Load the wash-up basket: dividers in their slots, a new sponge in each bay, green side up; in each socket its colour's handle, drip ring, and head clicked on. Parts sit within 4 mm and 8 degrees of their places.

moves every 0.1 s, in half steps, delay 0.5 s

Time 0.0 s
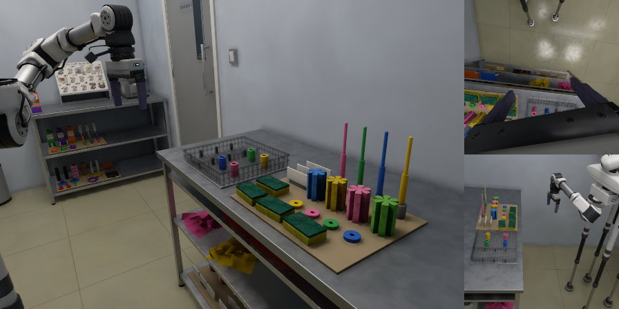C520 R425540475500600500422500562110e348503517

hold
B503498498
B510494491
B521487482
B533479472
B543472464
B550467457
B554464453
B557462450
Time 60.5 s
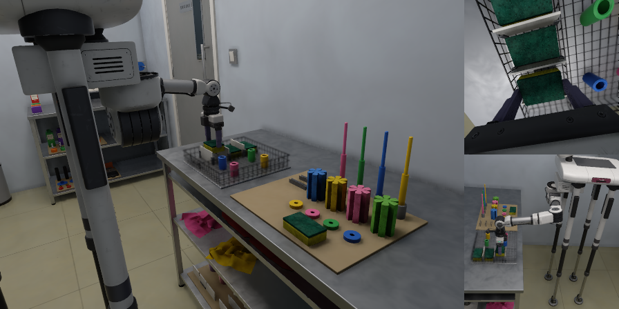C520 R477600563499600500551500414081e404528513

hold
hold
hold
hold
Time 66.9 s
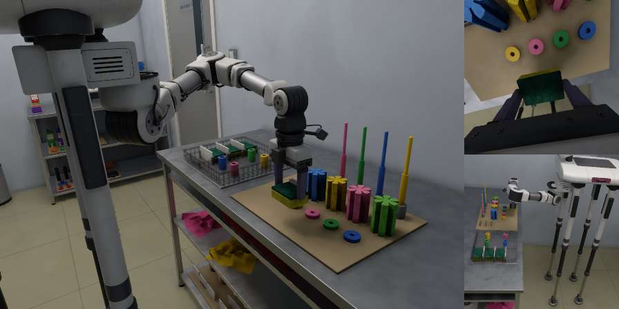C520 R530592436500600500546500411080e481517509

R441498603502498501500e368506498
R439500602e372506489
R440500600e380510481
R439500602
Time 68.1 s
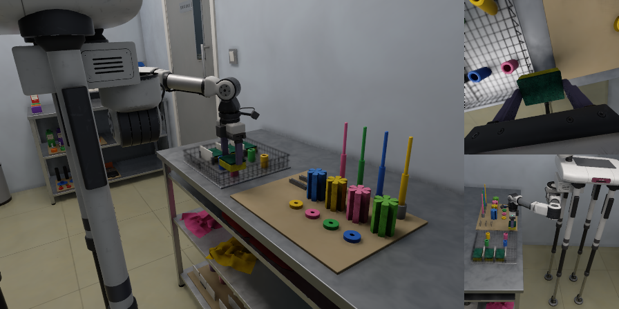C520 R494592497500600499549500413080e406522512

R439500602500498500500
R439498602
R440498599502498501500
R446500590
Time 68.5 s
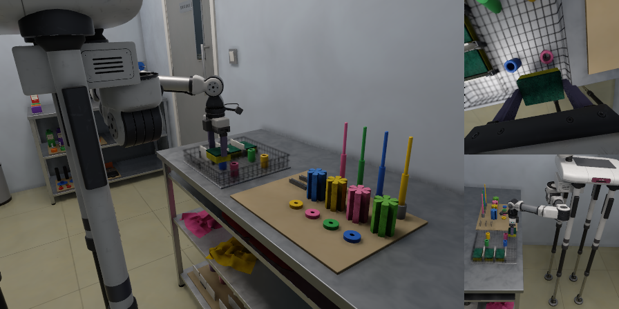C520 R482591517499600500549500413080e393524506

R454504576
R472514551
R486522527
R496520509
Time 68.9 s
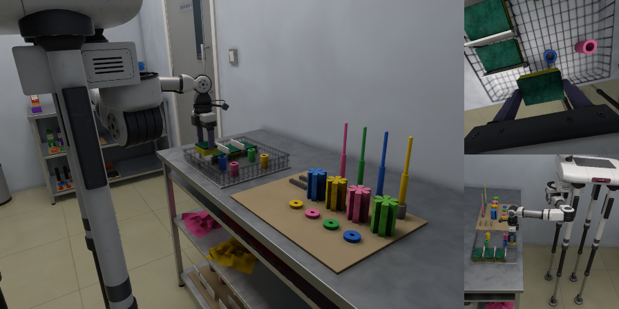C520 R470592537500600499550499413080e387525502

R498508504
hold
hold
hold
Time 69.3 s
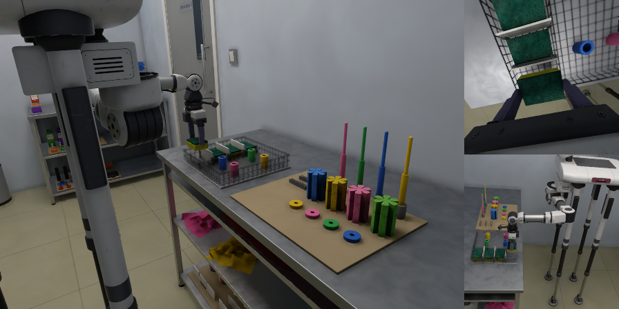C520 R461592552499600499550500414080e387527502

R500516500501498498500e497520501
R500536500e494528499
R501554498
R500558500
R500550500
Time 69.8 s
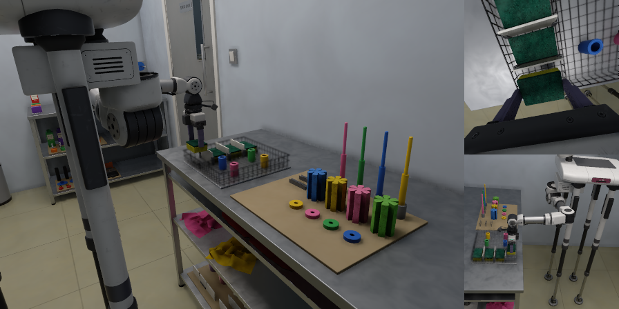C520 R460595554499600500550500414080e387528502

R498536499500500500522
R500520500
hold
hold
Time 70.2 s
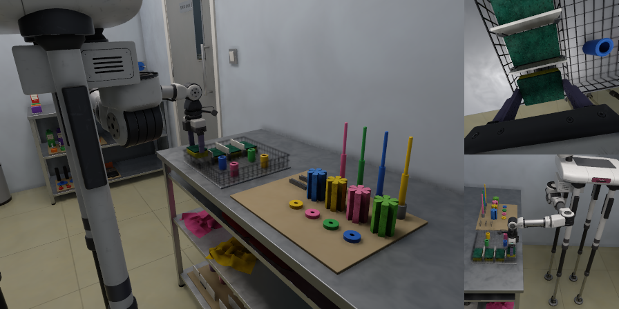C520 R460602554500600500551500414080e386532503

hold
hold
hold
hold
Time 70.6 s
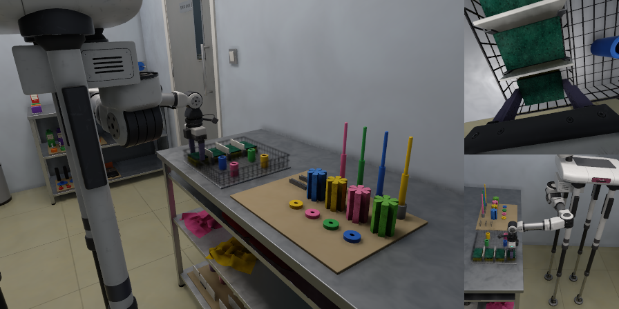C520 R460609554500600500551500414084e386536503

R500478500
R503454497
R519434486500504500500
R540432473500512500460
R566442458500524500460
R583456448500532500460
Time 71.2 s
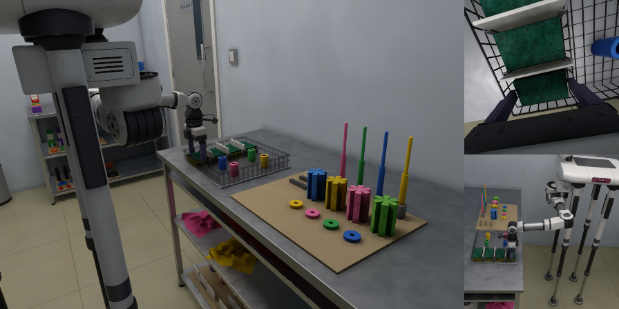C520 R460609554500600500551500414102e386536503

R593464440498538499460
R597464435498538499460
R599462436500538500460
R599464436500536500500
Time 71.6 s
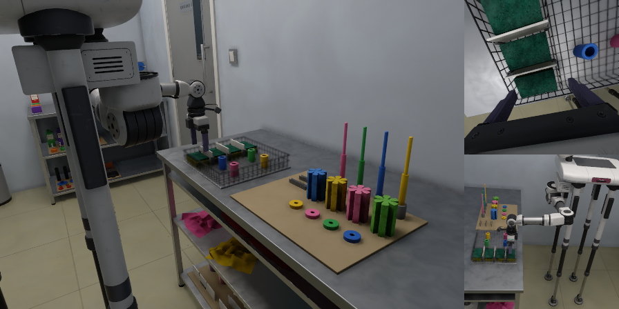C520 R464598551500600500548500412102e387531503

R599464436500536500500
R599464436498538499500
R599462436498538499500
R599462436500536500500
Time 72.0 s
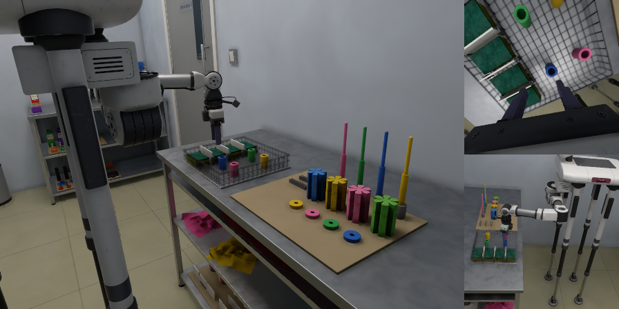C520 R484589538500600500523500403051e396526508

R600462434501536498500
R600464434501538498500
R599464436500538500500
R598462438500536500500
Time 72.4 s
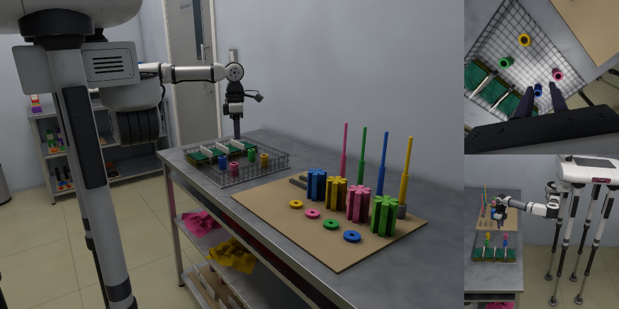C520 R503581526500600500497500400031e411522515

R599462436500536500500
R597464435498536499500
R599464436501538498500
R598462438501538498500
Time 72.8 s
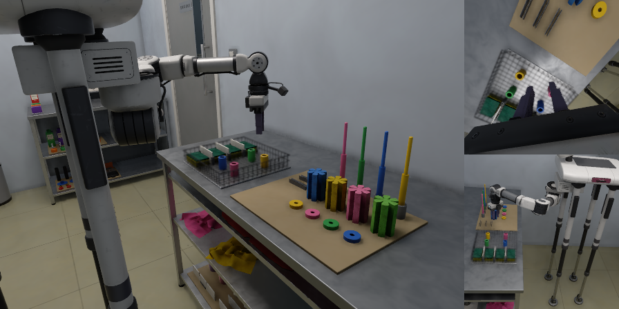C520 R523574513500600500471500404031e430518518

R599462436501538498500
R597462435498536499500
R597464435500536500500
R597464437501536498500
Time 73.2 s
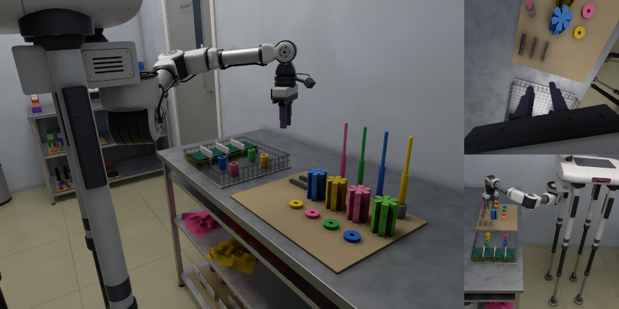C520 R543566500500600499448499414031e452515517

R585470445501534498500
R566478457501528498500
R541500474500518500500
R523516486
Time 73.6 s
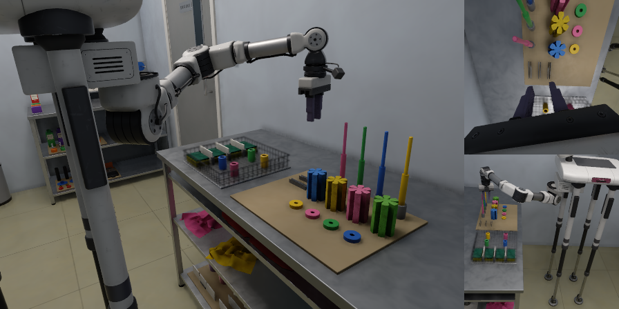C520 R560560489500600499430500428031e473513511

R511518496
hold
R500500500
hold
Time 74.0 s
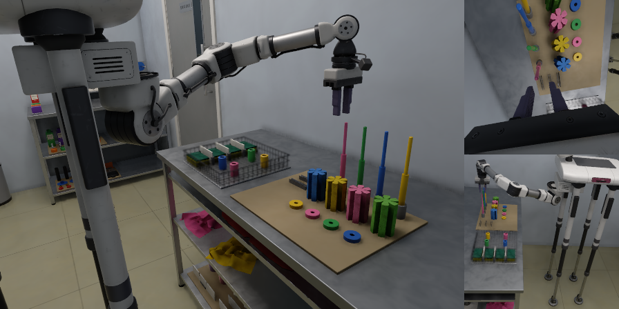C520 R578553477500600499415500448031e491512501

hold
R501518503
R503536503503500499500
R503554503
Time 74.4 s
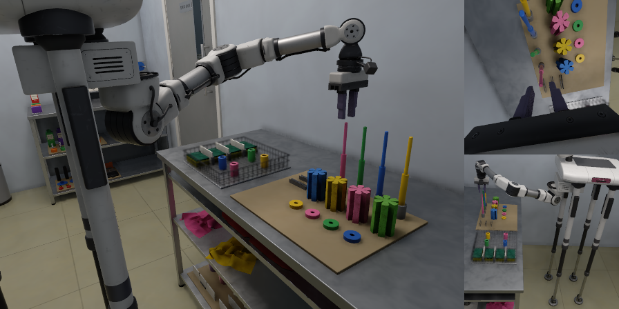C520 R580556476500600499414499449031e495513499

R501558503
R499552502
R500538500500500500469
R500522500
hold
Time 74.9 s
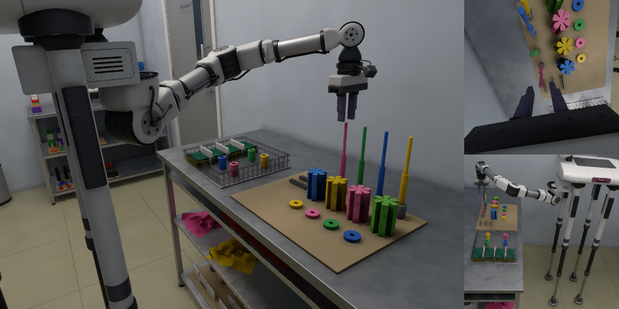C520 R581559476500600500414500449031e494514500

R500502500
hold
hold
hold
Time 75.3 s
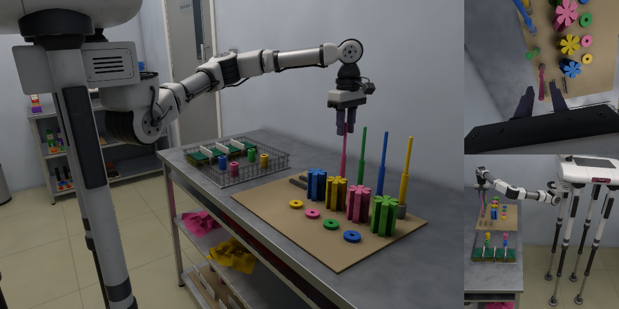C520 R581569477500600500414500449031e494519501

hold
R500480500
R500454500
R496420500
R487406505
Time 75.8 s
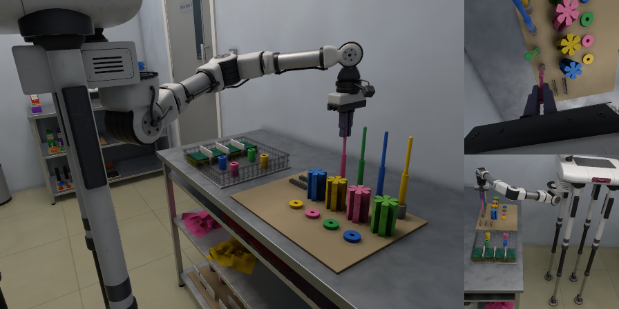C520 R581570477500600500414500449008e494519501

R456426522
R422460540
R399488553
R395500553
R393506552e399510548
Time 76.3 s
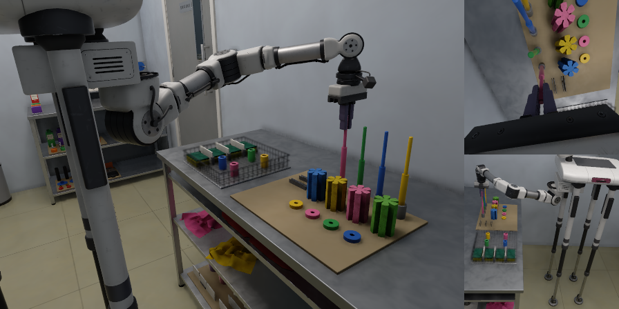C520 R581565477500600500414500449008e494516500

R393506552
R394506555
R395506553
R395504553498498504500
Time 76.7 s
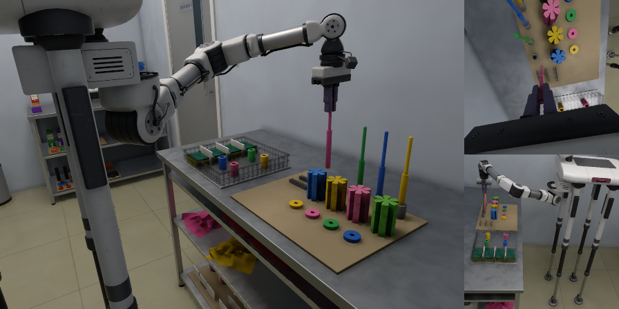C520 R568552483501600501414501449008e482510506

R395504553
R395504553
R395504551e386492492
R403504548e394482483
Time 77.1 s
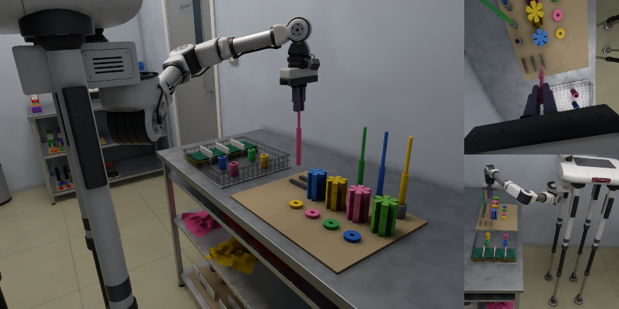C520 R546553494501600501414501449008e460512515

R415504542
R436504532
R458502521
R480500511
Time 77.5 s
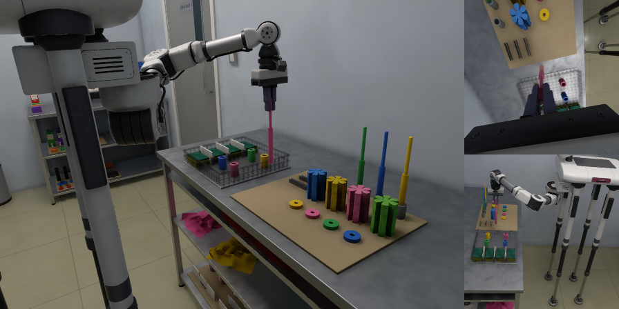C520 R525554504500600500414500449008e439515518

hold
hold
hold
hold
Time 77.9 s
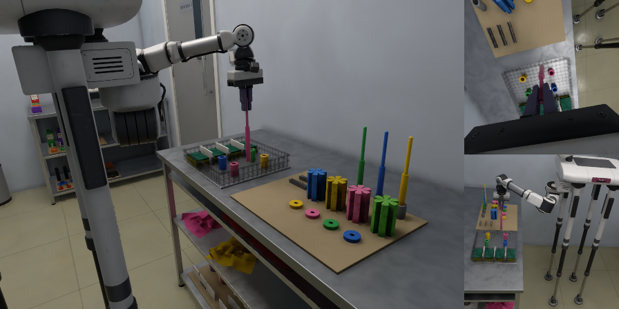C520 R509554512500600500414500449008e420514515

R483500504
R466502509500502500500
R454504511
R459506511
R473514506
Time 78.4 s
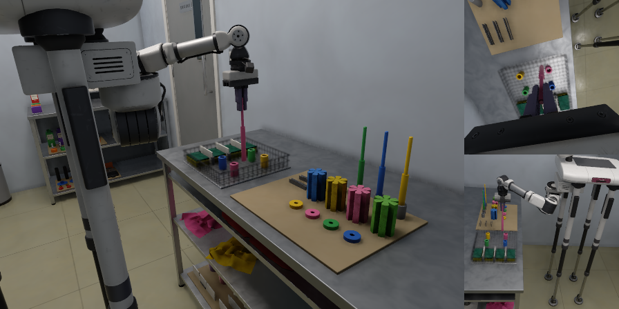C520 R506554514500600500414500449008e418514515

R488520503
R497524501
R500522500
hold
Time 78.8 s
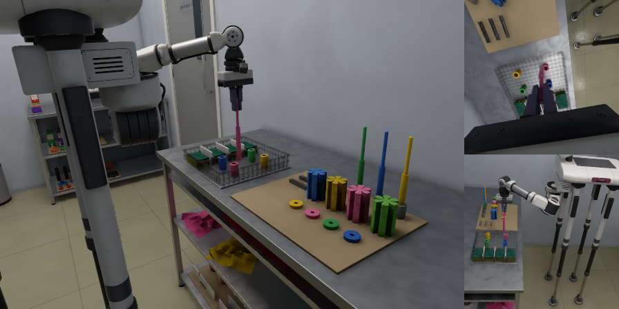C520 R500555515500600500414500449008e412515513

hold
R500500500
hold
hold
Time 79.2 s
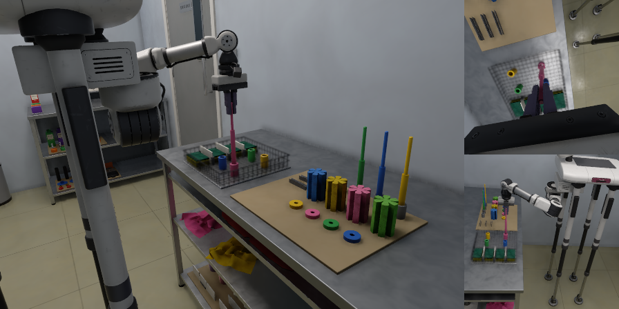C520 R497558516500600500414499449008e409518513

R500512500
R500526500
R500540500
R500542500
R500536500
R500526500500500500522
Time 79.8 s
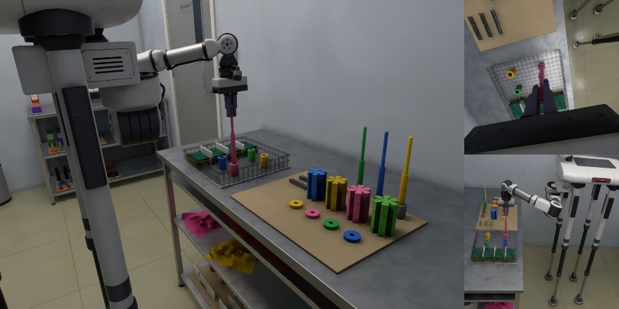C520 R497560516500600500414500449008e409519513

R500514500
R500506500
hold
hold
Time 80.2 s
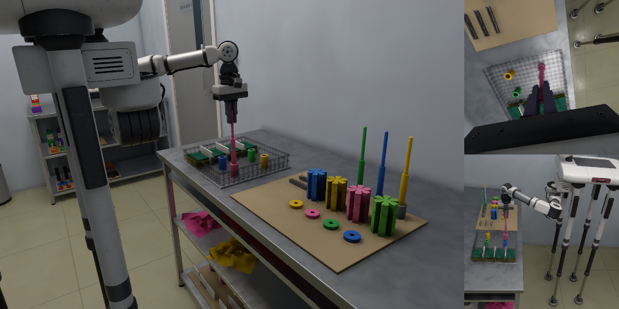C520 R497566516499600500414499449008e408522513

hold
hold
hold
R500478500
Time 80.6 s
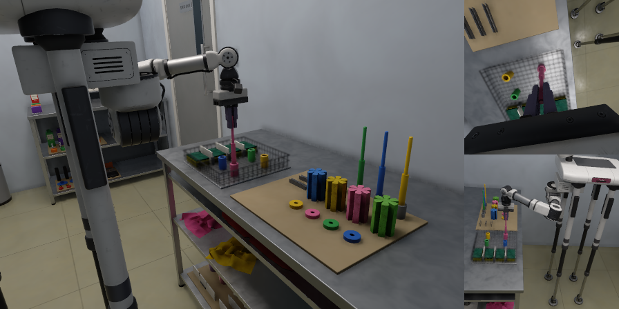C520 R497570516500600500414500449008e408523513

R503454499
R512426492
R529414484
R555430467
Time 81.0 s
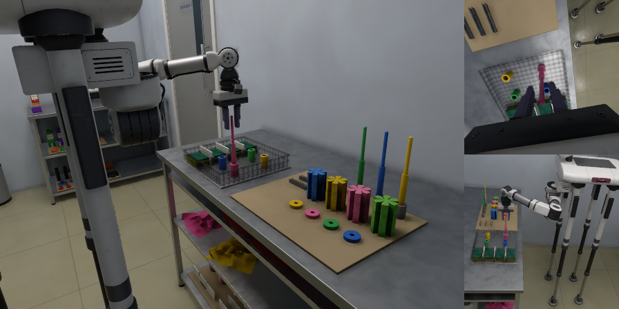C520 R497570516500600500414499449030e408524514

R581458452
R599486442
R601496441
R601500441
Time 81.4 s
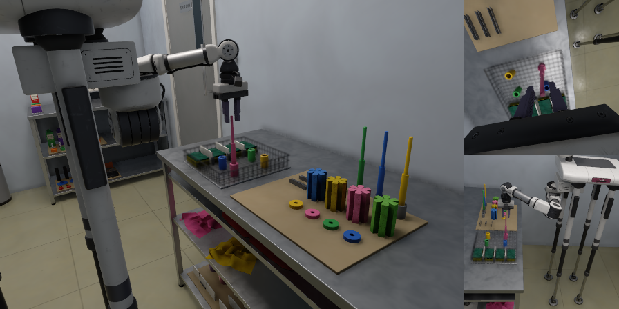C520 R497562515500600500414499449030e409520513

R601500441
R601502441
R601500441501500498500
R601500441
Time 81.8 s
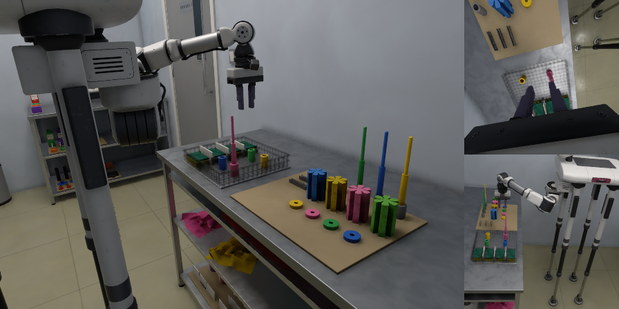C520 R509552509499600500414499449030e424511515

R601500441
R601500441
R601500441
R601500441
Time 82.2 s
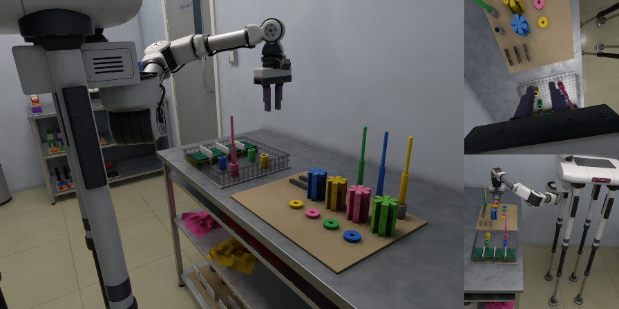C520 R532552495499600500414499449030e446508516

R601500441
R601500441
R598500444499500497500
R589502449
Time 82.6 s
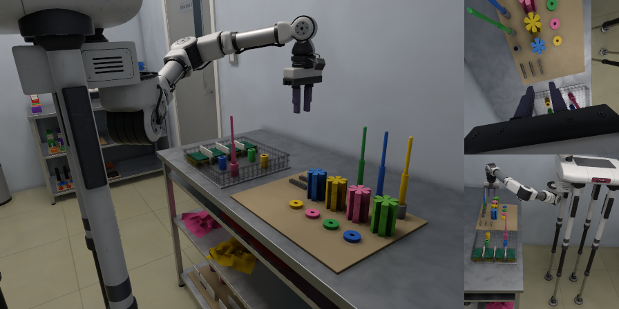C520 R552552484499600500414499449030e468506511

R575506458
R549516473
R525524487501500498500
R510520498
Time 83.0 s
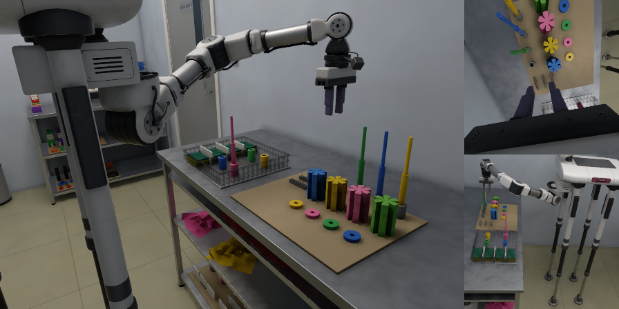C520 R573552472499600500414499449030e489507500

hold
hold
hold
hold
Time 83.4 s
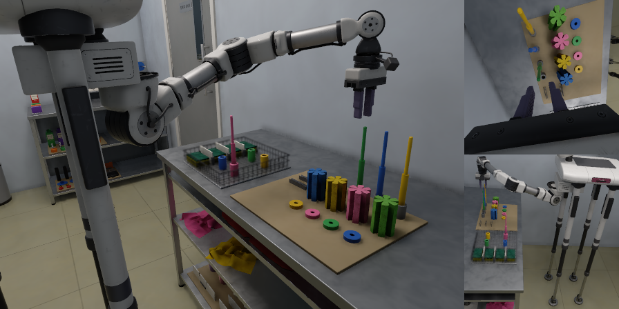C520 R588554463499600500414499449030e503509490

hold
R500518500
R500536500
R500554500502498501500
R500558500
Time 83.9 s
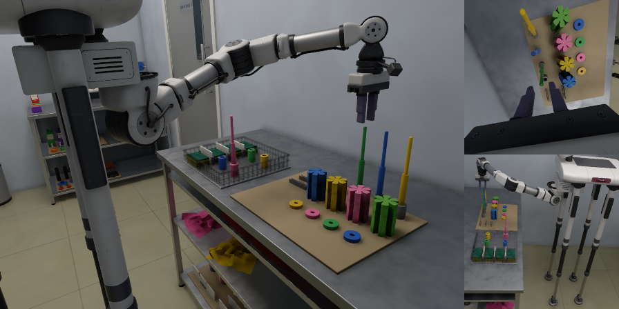C520 R589556463500600500414500449030e504510489

R500552500500500500500
R499538502500500500470
R500520500
R500508500
R500502500
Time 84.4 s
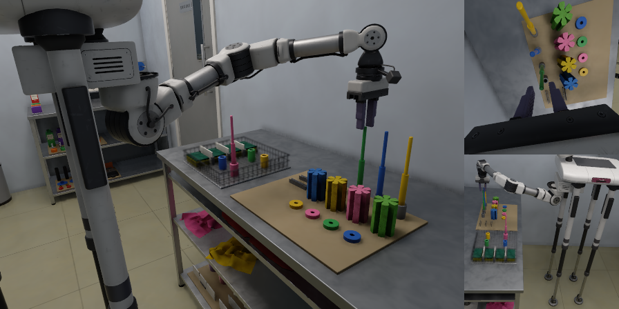C520 R589562463500600500414500449030e504513491

hold
hold
hold
hold
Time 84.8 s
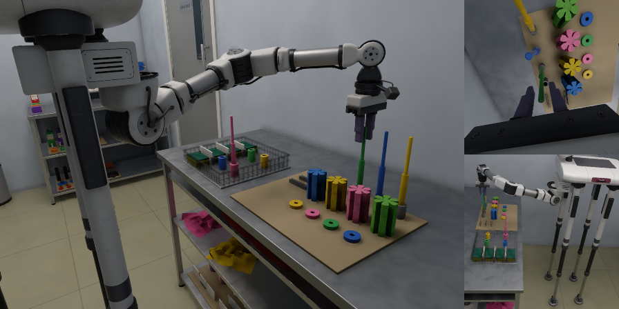C520 R589570463500600501414500449026e504516492

R500480500
R500454500
R498418504
R490406513
R469424543
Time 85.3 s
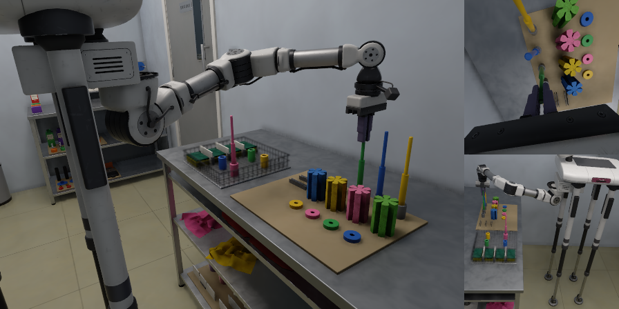C520 R589570463500600501414500449008e504517492

R445460572
R432488593
R430498596
R429504596
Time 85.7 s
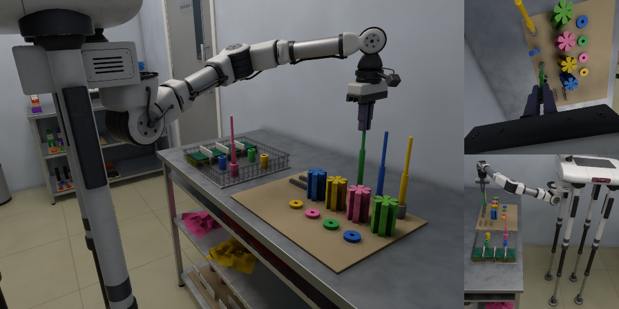C520 R589562463500600501414500449008e504513491

R429504596
R429504596
R430502596
R430504596
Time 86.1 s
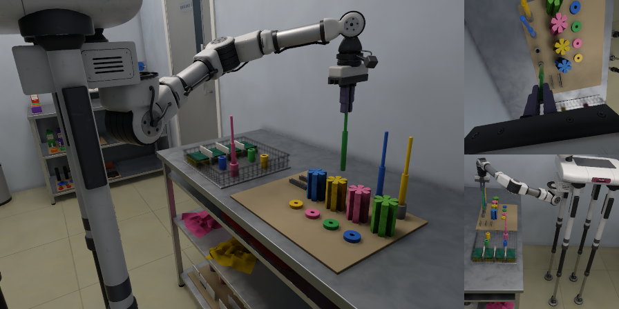C520 R578552478500600501414501449008e493508498

R429504594499502502500
R429504596
R430502596
R430502596
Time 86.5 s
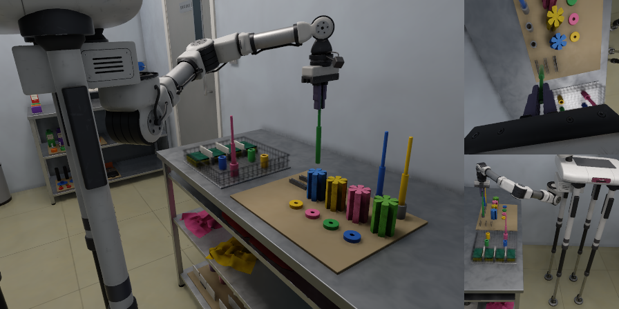C520 R564552497500600501414500449008e477508508

R429502596
R429502596
R429502594
R436504588
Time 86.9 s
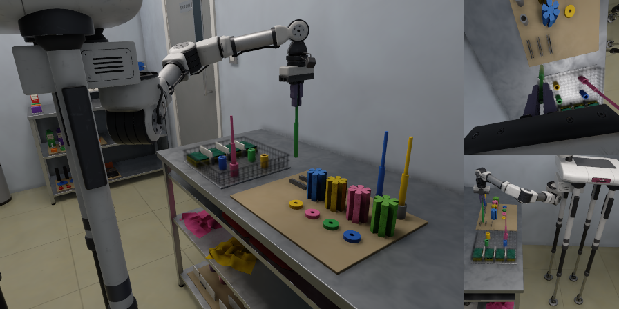C520 R551553513500600500414500449008e463510514

R443504578
R458502558
R470500539
R486500518
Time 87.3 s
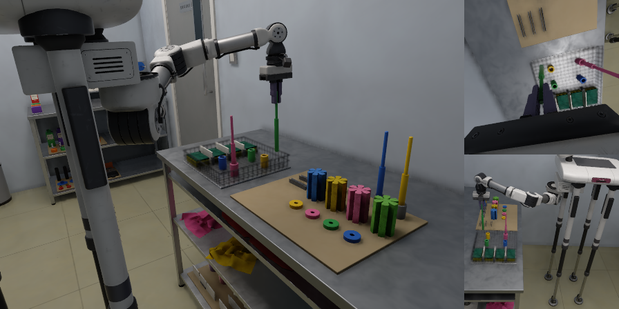C520 R537553532500600500414500449008e450512517

R495500507
hold
hold
hold
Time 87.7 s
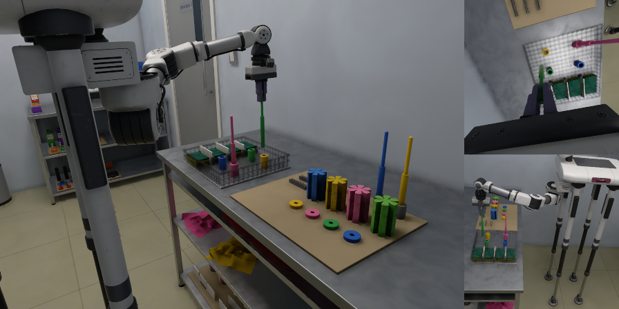C520 R525554549500600500414499449008e443513518

R483502504
R465504507
R454506511
R457508508
R474516504
R488522502
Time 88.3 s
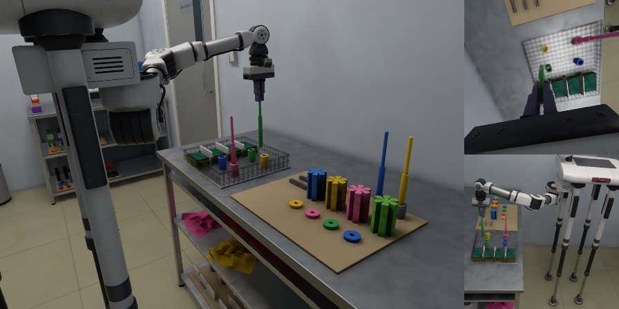C520 R524554550499600500414499449008e442513518

R497524501501500503500
R500520500
R503512499
R500506500
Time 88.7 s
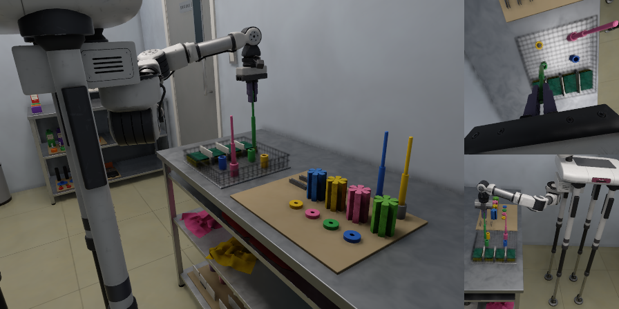C520 R516555552500600500414500449008e435514518

hold
hold
hold
R500512500
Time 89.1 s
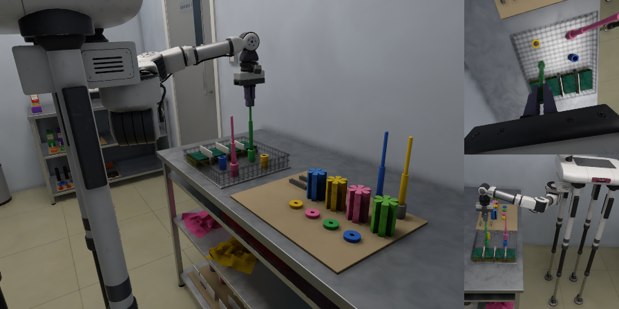C520 R515559552499600500414499449008e433516518

R500526500
R500538500
R500542500
R500536500
